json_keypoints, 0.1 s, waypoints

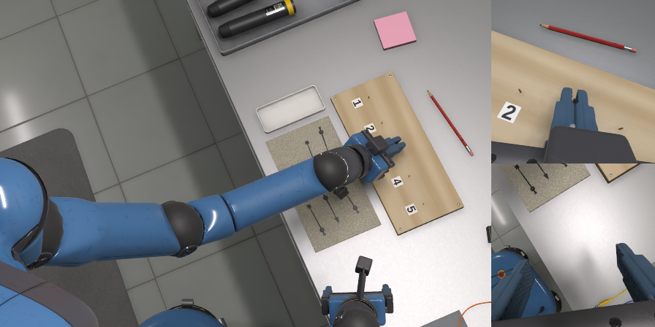R 502 -34 139, 25 35 -90, 87 -48 6, 94. L 748 205 41, 79 7 -61, 9 -100 0, 5. Camera 314 -241 1672, 8 33 -94, 87 -48 -9
{"right": {"points": [471.6, -75.9, 247.1, 452.3, -6.3, 135.6, 551.9, -61.4, 142.3]}, "left": {"points": [653.5, 196.7, 114.5, 748.9, 192.9, 40.7, 746.7, 217.6, 40.8]}}

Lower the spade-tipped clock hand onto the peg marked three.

{"right": {"points": [472.1, -75.8, 246.7, 452.9, -6.3, 135.1, 552.5, -61.4, 141.9]}, "left": {"points": [653.6, 197.0, 112.7, 748.1, 193.3, 37.9, 746.0, 217.6, 38.0]}}
